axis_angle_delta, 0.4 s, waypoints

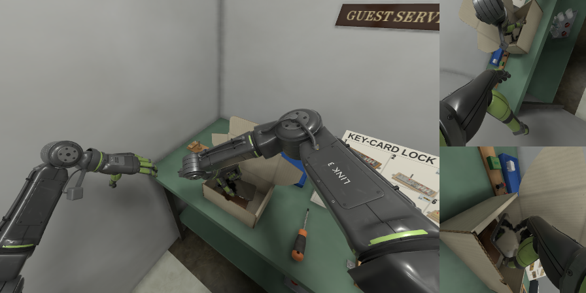R 481 -156 927, -33 -48 -81, 81 -58 2, 44, tips 12 8 124, 15 89 126, 6 45 63, -10 43 56, -22 42 51. L 532 197 987, 26 3 -96, -17 99 -2, 96, tips 15 21 118, 21 -114 119, 4 -115 120, -12 -115 117, -27 -107 100. Base. Head -12 40. Camera 108 -16 1453, 75 -16 -65, -21 -98 0

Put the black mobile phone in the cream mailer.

right position: -0.1 0.0 -4.3; rotation: 0.02 0.02 1.00 0.5; gripper: 2.9; thumb: 0.2 3.0 -0.4; index: 0.2 -2.9 -0.3; middle: 0.0 0.0 0.0; ring: 0.0 0.0 0.0; little: 0.1 0.0 0.1
left position: 0.0 0.0 0.0; thumb: 0.0 0.0 0.0; index: 0.0 0.0 0.0; middle: 0.0 0.0 0.0; little: 0.0 -0.3 -0.2
base: 0.0 0.0 0.0
